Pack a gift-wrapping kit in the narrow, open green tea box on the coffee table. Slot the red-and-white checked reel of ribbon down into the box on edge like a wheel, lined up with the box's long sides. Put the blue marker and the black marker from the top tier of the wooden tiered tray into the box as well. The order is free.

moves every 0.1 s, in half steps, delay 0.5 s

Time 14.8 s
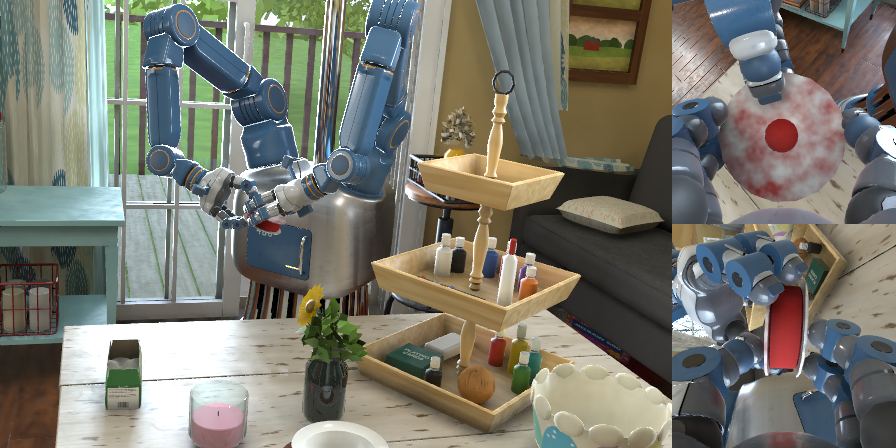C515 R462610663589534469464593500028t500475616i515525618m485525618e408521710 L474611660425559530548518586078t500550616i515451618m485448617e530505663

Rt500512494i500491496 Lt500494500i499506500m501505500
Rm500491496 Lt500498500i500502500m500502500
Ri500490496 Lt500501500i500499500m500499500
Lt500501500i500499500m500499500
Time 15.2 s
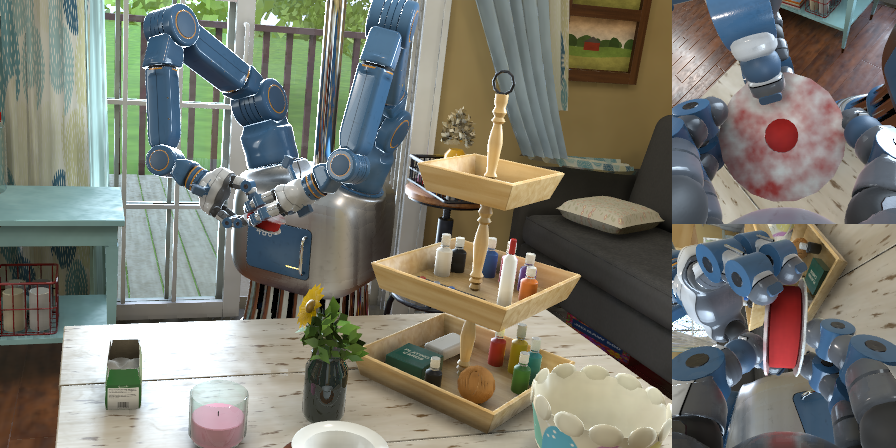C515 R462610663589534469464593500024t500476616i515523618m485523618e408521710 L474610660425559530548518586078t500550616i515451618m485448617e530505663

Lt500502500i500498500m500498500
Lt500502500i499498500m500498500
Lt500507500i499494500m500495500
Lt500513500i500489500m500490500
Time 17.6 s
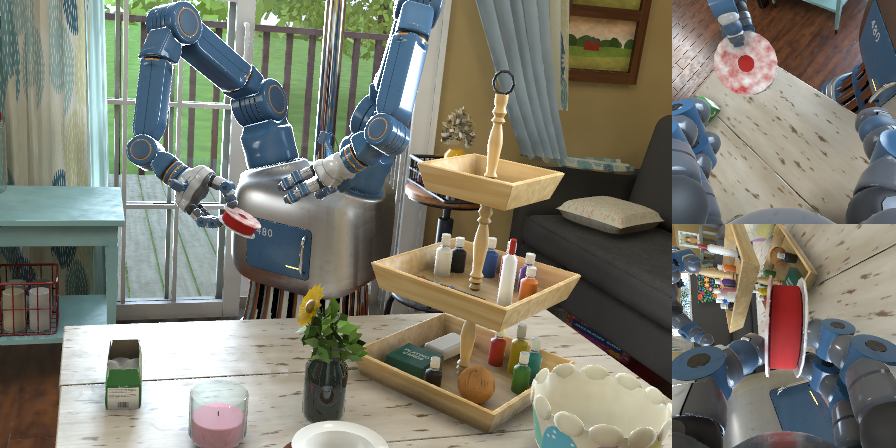C515 R449611655583546469451587496022t500478616i515522618m485522618e410519711 L496594653431567527552519583104t500564616i515438618m485437617e544494678

R455524429491496533500 L580446485489502474500
R460522430493496532500 L580446485489502471500
R463522433493498535500 L578446486490502468500
R468522434493498535500 L580446488490500465500
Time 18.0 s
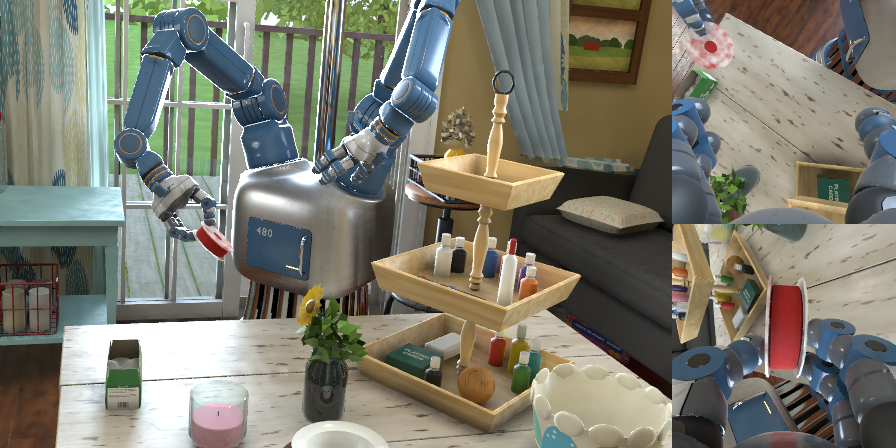C515 R438616640570564469431572491022t500478616i515522618m485522618e415521704 L514582649443579522558520579104t500564616i515438618m485437617e555490694

R470522436491496533500 L581446487490500465500
R471522437491496533500 L580450485493500466500
R471522437491498533500 L581456482493500466500
R472522436493498532500 L583466478493502466500
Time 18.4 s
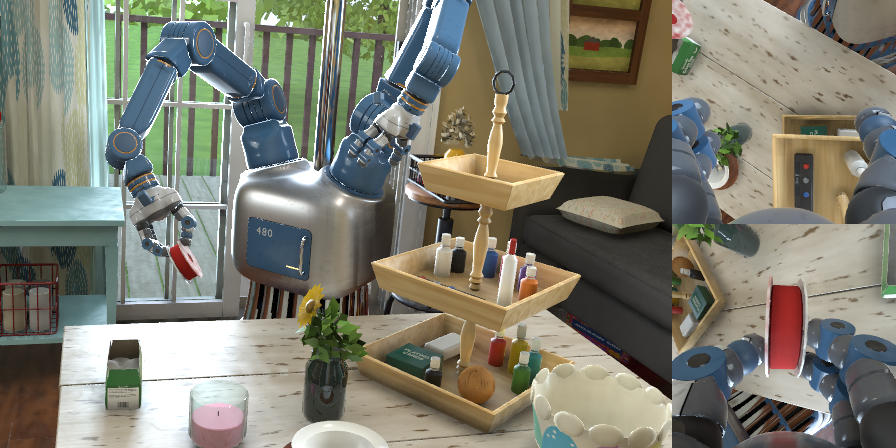C515 R429621624554578468416552485022t500478616i515522618m485522618e421527697 L532570646461591515563514577104t500564616i515438618m485437617e563489706

R473522441493498532500 L580474475494502467500
R477518450492498527500 L570484478496502471500
R480514461495498521500 L557492480498504477500
R487510475498498514500 L538496485498504484500
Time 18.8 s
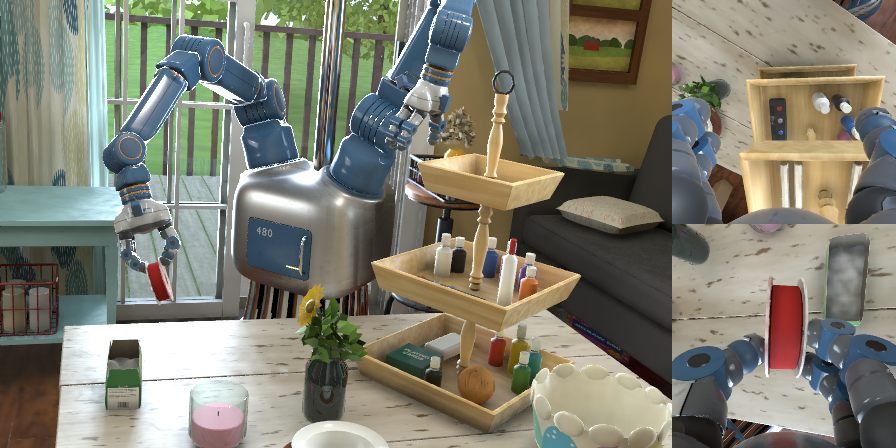C515 R422626610534587464406528480022t500478616i515522618m485522618e428535690 L550559643485599509564503577104t500564616i515438618m485437617e567490713

R494506485497500510500 L523498491499502491500
L510498498499500496500
hold
R500500500
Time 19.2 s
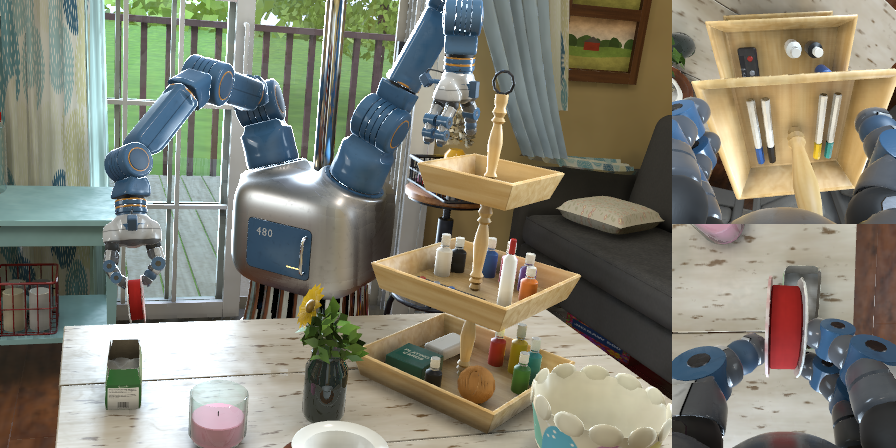C515 R417630597515590460403506477022t500478616i515522618m485522618e434545684 L566554638507600505565492576104t500564616i515438618m485437617e566489713

hold
R500500500
R498504501
R498512501
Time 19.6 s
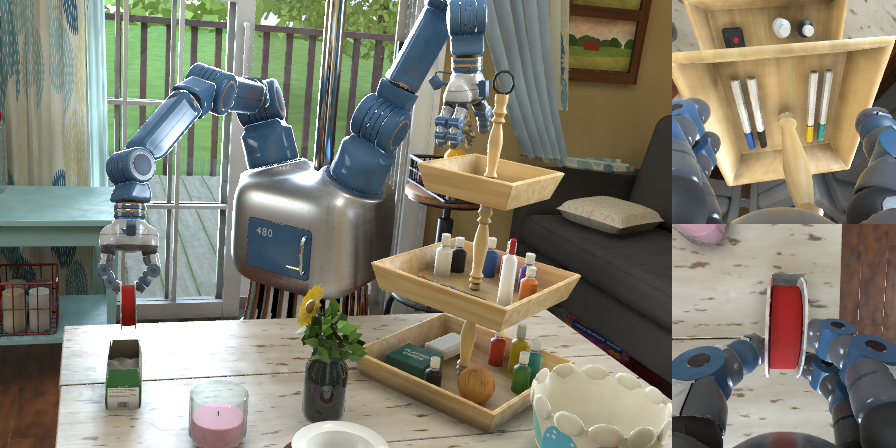C515 R416631595510591459403500477022t500478616i515522618m485522618e436550682 L571554637513599504565488575104t500564616i515438618m485437617e565489711

R500526500
R501540502
R501548502
R500552500
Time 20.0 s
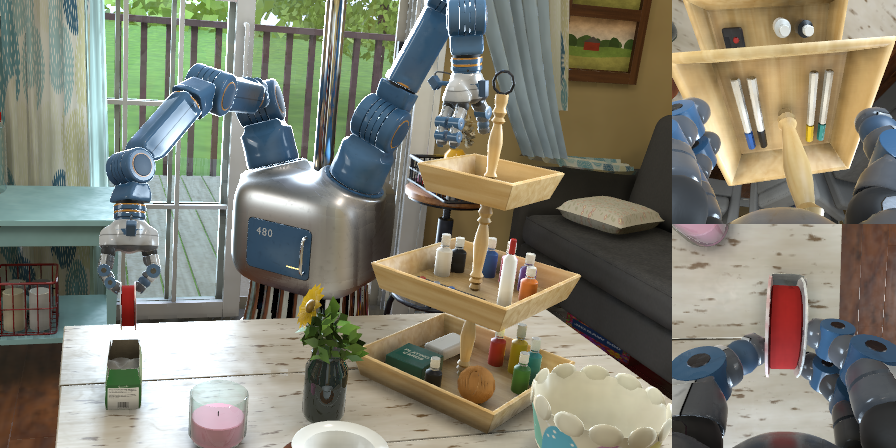C515 R416632594510590459403500477022t500478616i515522618m485522618e436550682 L571554637513599504565488575104t500564616i515438618m485437617e565489711

R500556500
R500554500
R498548501t500510496i499490495
R500540500
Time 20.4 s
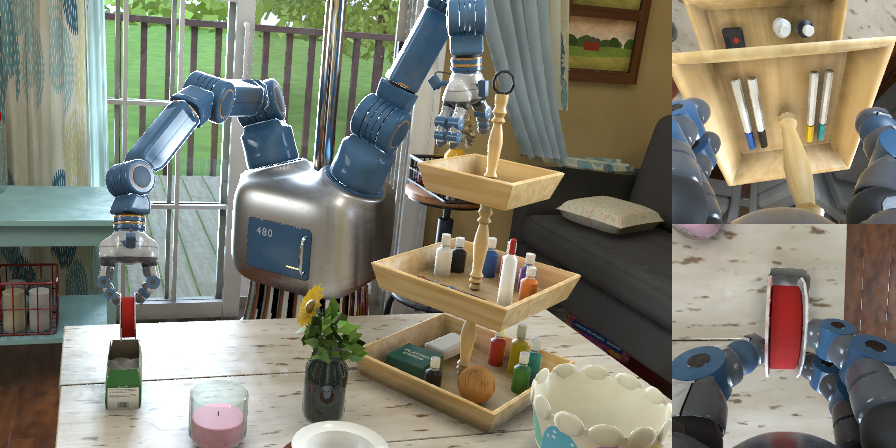C515 R416639594510591459403500477022t500478616i515522618m485522618e435554682 L571554637513599504565488575104t500564616i515438618m485437617e565489711

R501530502
R501522502
R500512500
R500508500
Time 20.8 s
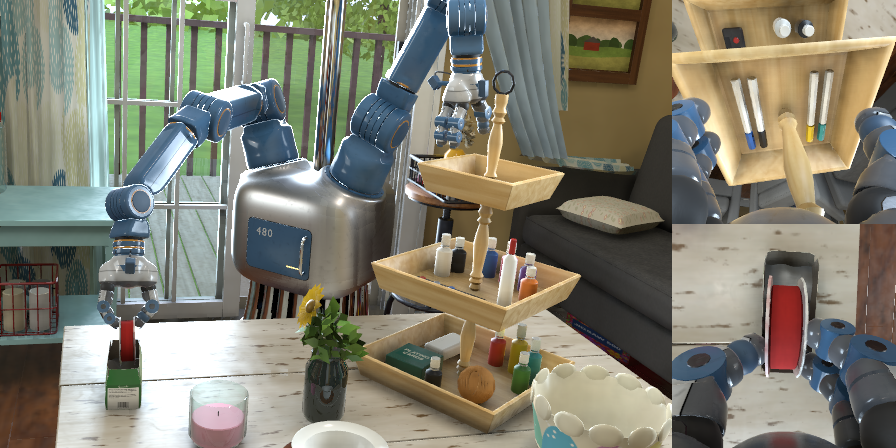C515 R415651594510591459403500477022t500478616i515522618m485522618e434565681 L571554637513599504565488575104t500564616i515438618m485437617e565489711

hold
R500500500
hold
hold
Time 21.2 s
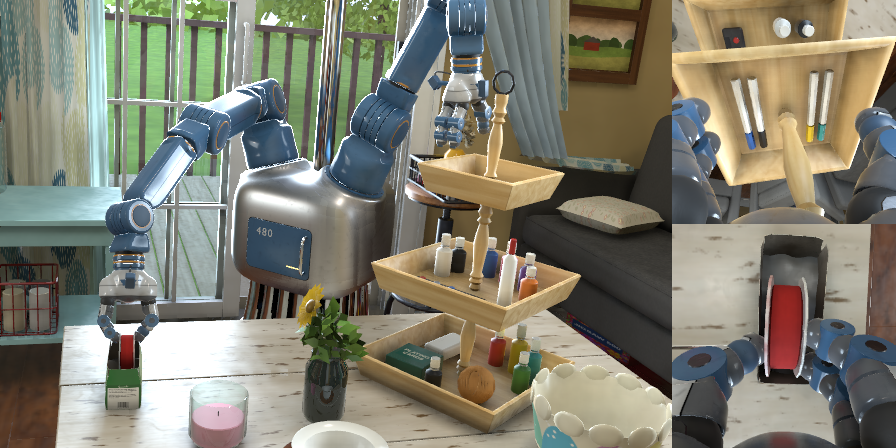C515 R416657595510591459403500477022t500477616i515522618m485522618e434572681 L571554637513599504565488575104t500564616i515438618m485437617e565489711

hold
Lt500501500i500498500m499499500
Lt500504501i500496500m499497500
Lt500505501i500494500m500494500
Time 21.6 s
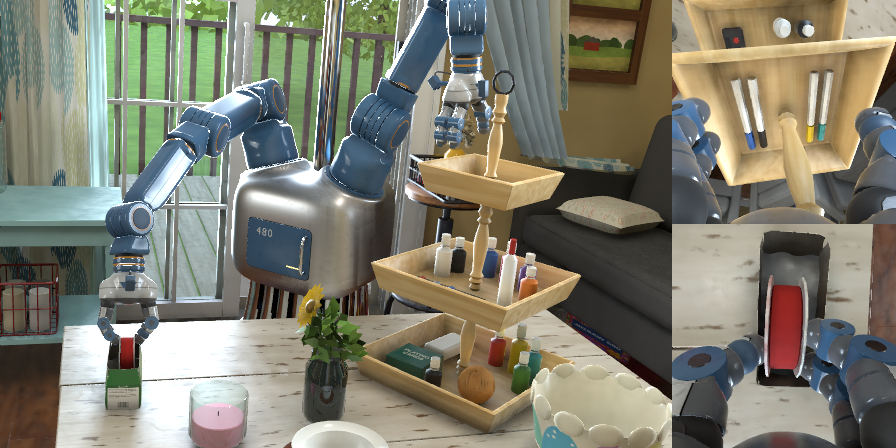C515 R416658594510591459403500477022t500477616i515522618m485522618e434573682 L571554637513599504565488575104t500564616i515438618m485437617e565489711

Lt500506499i500494499
Lt500504499i500496500m500496500
hold
hold
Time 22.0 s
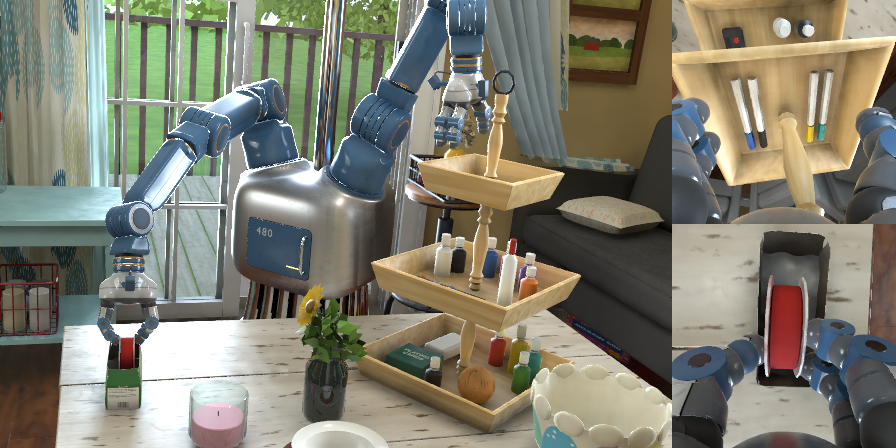C515 R416658594510591459403500477022t500477616i515522618m485522618e434573682 L571554637513599504565488575105t500565616i515437618m485436617e565489711

hold
Rt500508497i500492497m500493497 Lt500498500i500503500m500503500
Rt500503499i500497499m500497499 Lt500491500i500508500m500509500
Rt500499500i500501500m500501500 Lt500490501i500508501m500508501
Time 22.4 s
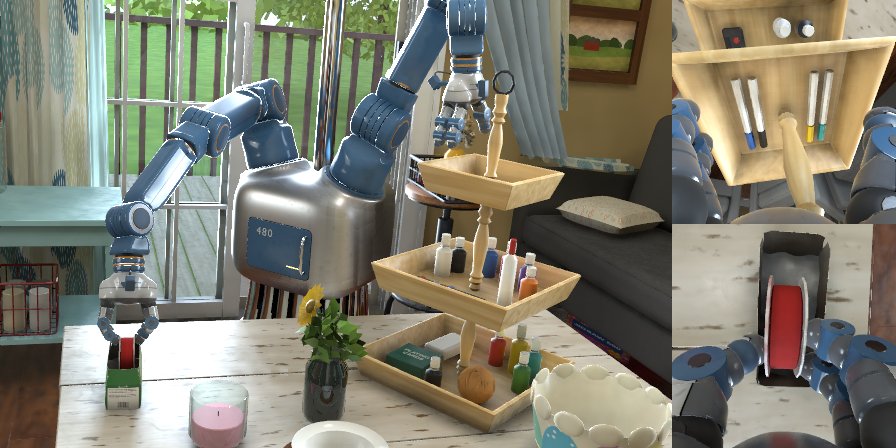C515 R416658594510591459403500477022t500477616i515522618m485522618e434573682 L571554637513599504565488575114t500571616i515430617m485430617e565489711

Ri500501500 Lt500497501i500501500m500501500
Rt500498500i500502500m500502500 Lt500500499i500500499m500500499
Rt500498499i500502499m500502499 Lt500497499i500503499m500503499
Rt500494499i500505499m500506499 Lt500497499i500503499
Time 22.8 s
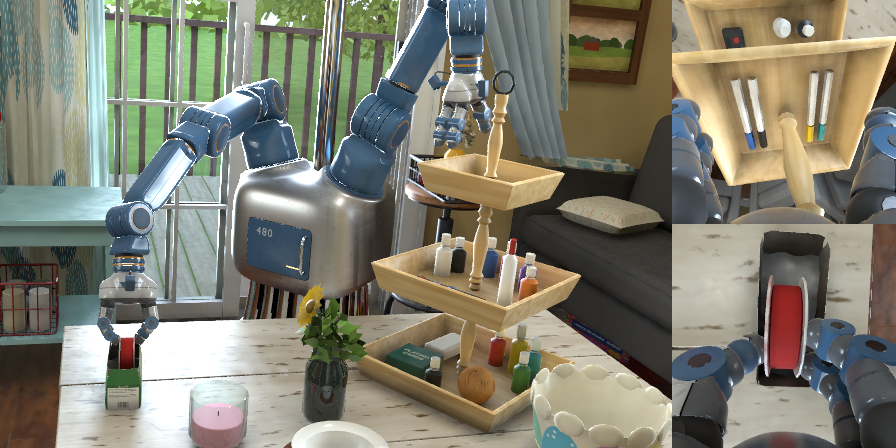C515 R416658594510591459403500477023t500477616i515522618m485522618e434573682 L571554637513599504565488575114t500570616i515432618m485432618e565489711

Rt500492500i500507500m500508500 Lt500496500i500504500m500504500
Rt500493500i500506500m500506500 Li500502500
Rt500496500 Lt500494501i500505501m500505501
Lt500499500i500501500m500501500
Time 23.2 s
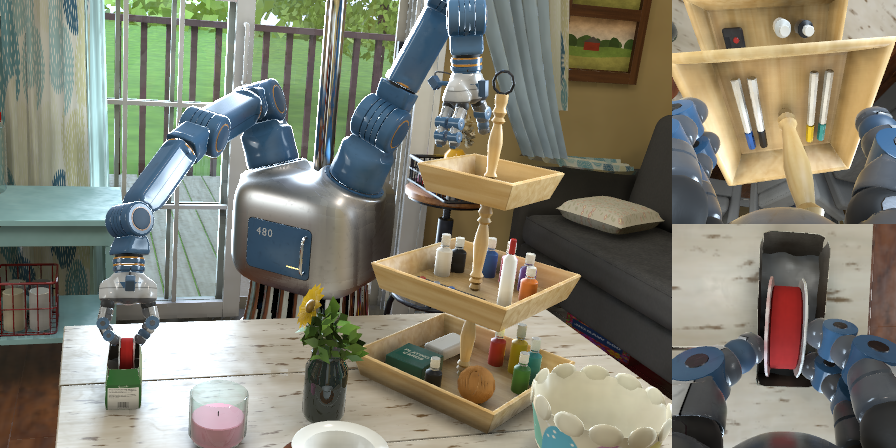C515 R416658594510591459403500477026t500475617i515524618m485524618e434573682 L571554637513599504565488575106t500565617i515436618m485436618e565489711

Li500501500
R500498500
R500494500 L500502500
R500486500 L502506499
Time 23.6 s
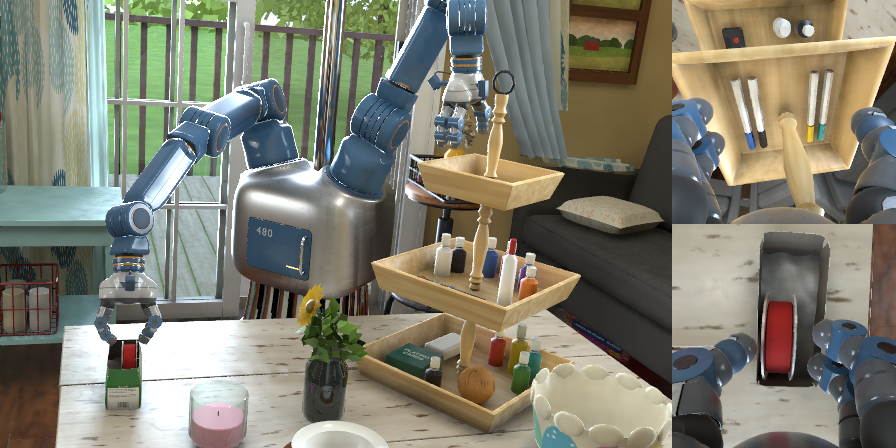C515 R416658594510590459403500477040t500468616i515530618m485530617e434573682 L571554637513599504565488575097t500560616i515440618m485441617e565489711

R500474500 L505510497t500501500
R501462502 L507516495
R498450504501498502500 L507522495
R495444511e506440498 L507528493
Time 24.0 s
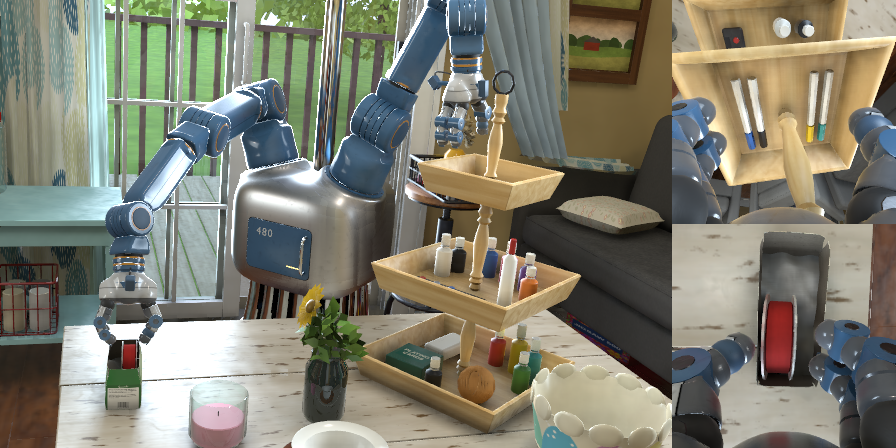C515 R416658594510591459403500477042t500467616i515531617m485531617e434573682 L571554637513599504565488575095t500559616i515442618m485442618e565489711

R487448524502496499500e502436503 L507532493
R479458537503494498500e486436512 L507534493499502498500
R468472555503492498500e469438519 L507532495
R461482569503490498500 L505532497500500500500
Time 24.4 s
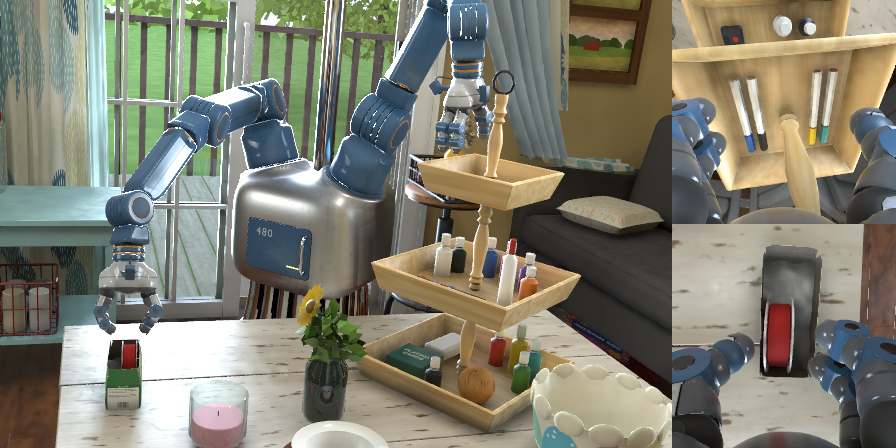C515 R416651595510590459403500477042t500467616i515531617m485531617e434567681 L571557636513599504565488575095t500560616i515442618m485442617e564489710

R458488579503488498500 L503530498
R455488583503488498500 L502526499
R454490584500488500500 L503524500
R459490580498488501500 L503520500
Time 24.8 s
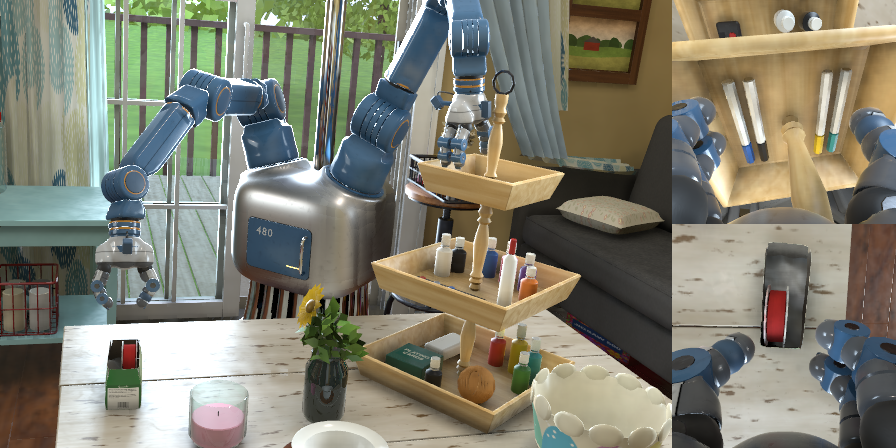C515 R412641601512591460404501473042t500467616i515531617m485531617e433553682 L573564634514599504565488575096t500560616i515442618m485442617e563489706

R465490569498490501500 L500514500
R473490556498494501500 L500510500
R482494537500496503500 L501510502
R491496521
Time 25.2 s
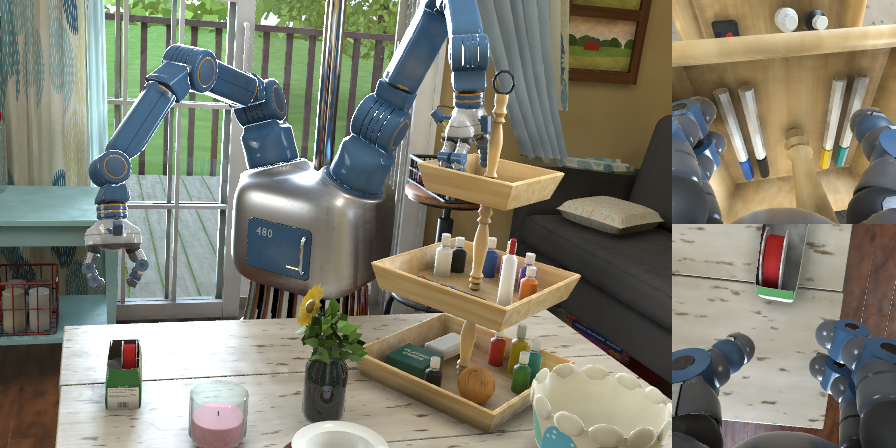C515 R402638618516591463406502465042t500467616i515531617m485531617e423540689 L574571633514599504565488575096t500560616i515442618m485442617e562489703

R495498511500498500500
hold
hold
hold
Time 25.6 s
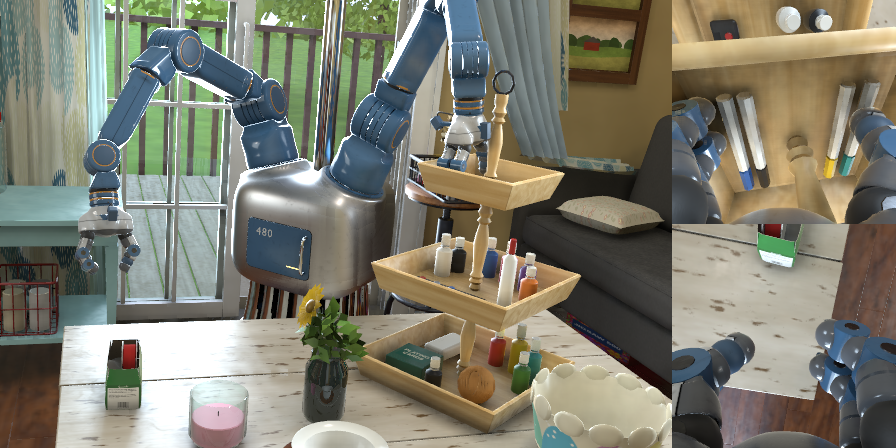C515 R395636632517591462409500459042t500467616i515531617m485531617e413532699 L574574633514599504565488575096t500560616i515441618m485442617e561489702

Lt500495500i500505500m500505500
L500502500t500489500i500511500m500511500
Lt500489500i500512500m500512500
L501502502t500489497i500512498m500512497
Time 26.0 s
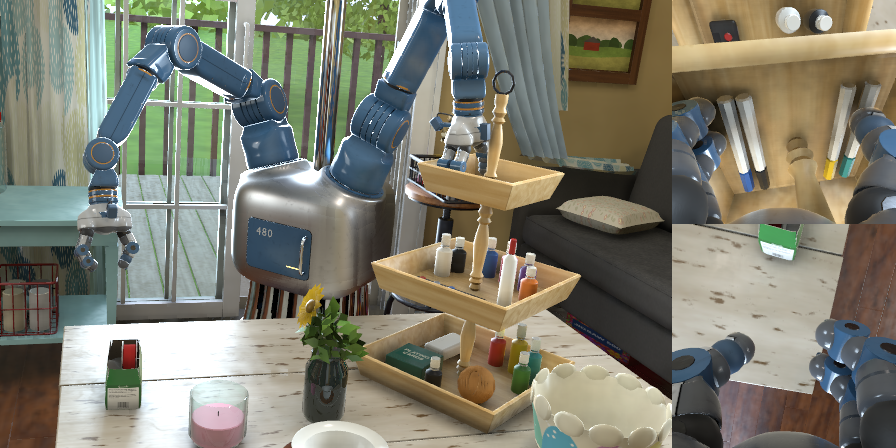C515 R394636634517591462409500458042t500467616i515531617m485531617e412530700 L574574633514599504565488575096t500560616i515441618m485442617e561489702

R500498500 Lt500489495i500512496m500512495
Lt500488492i500512493m500513492
Lt500488494i500513494m500512494
Lt500489496i500511496m500510497
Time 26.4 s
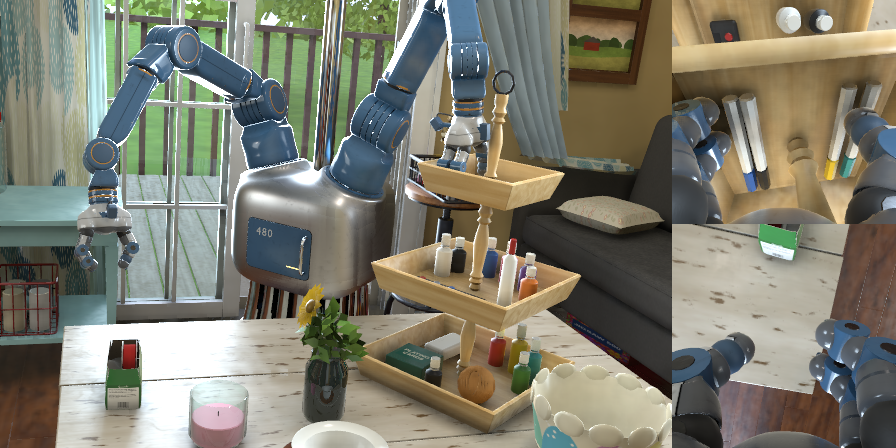C515 R394636634517591462409500458042t500467616i515531617m485531617e412530700 L574574633514599504565488575084t500554616i515446617m485448617e561489702

Lt500496499i500503499m500503499
Lt500491496i500507497m500507497
Lt500497499i500502499m500502499
Lt500497498i500504498m500503499
